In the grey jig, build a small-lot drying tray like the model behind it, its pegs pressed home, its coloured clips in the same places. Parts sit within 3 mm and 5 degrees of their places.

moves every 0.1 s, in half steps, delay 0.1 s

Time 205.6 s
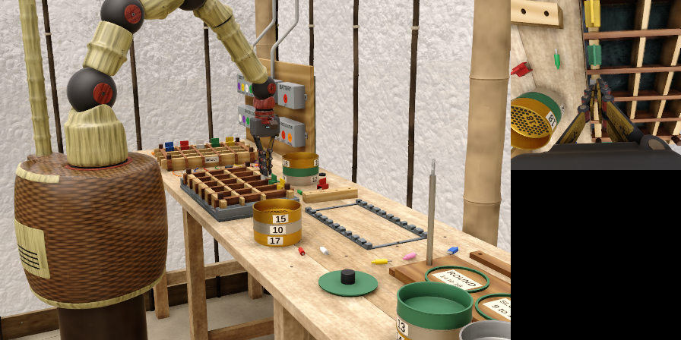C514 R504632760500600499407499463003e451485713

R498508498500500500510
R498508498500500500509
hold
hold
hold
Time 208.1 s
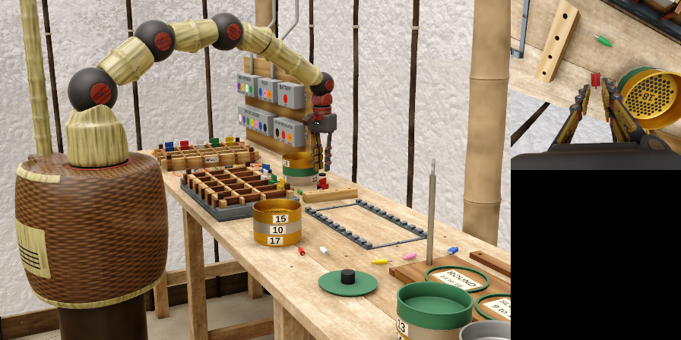C514 R553632770500600500426500567024e475514717

R496496498
R494496498
hold
hold
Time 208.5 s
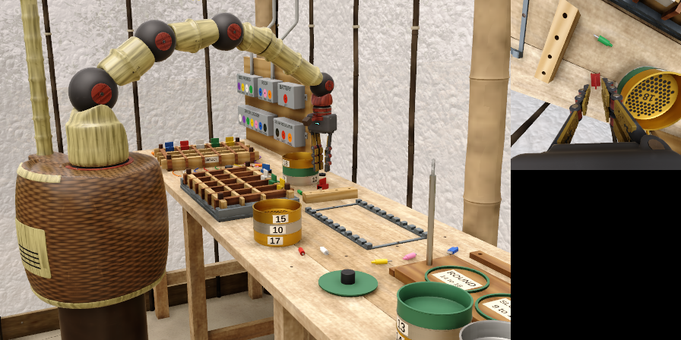C514 R553633770500600500426500567024e475514717

hold
R498512498
R498528496
R496542496
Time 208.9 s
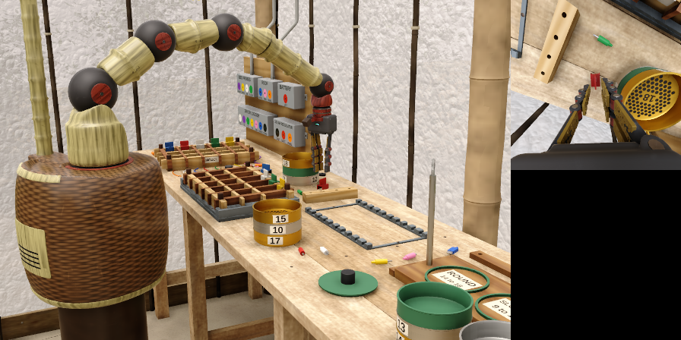C514 R553636770500600500426500567024e476516717

R498540498502500500476
R498532498
R498524498
R498510500
